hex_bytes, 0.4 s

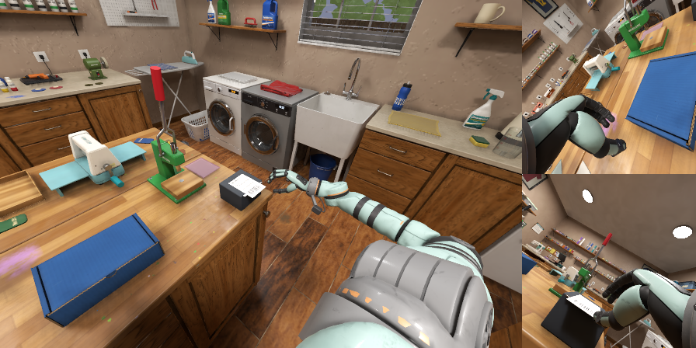R 66 447 513, -78 60 18, -50 -77 40, 24, tips 13 21 104, 18 58 105, 4 58 105. L -475 377 159, 0 100 0, 40 0 -91, 32, tips 13 -17 105, 18 -62 105, 3 -62 106. Base. Head -47 35. Camera 556, 3 61 79, 100 -5 0

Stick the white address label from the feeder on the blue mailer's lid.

7C578A9704DD8336B9B288008008008008008008008008007FC805804800800800997800800800800800800800800800800800800800800
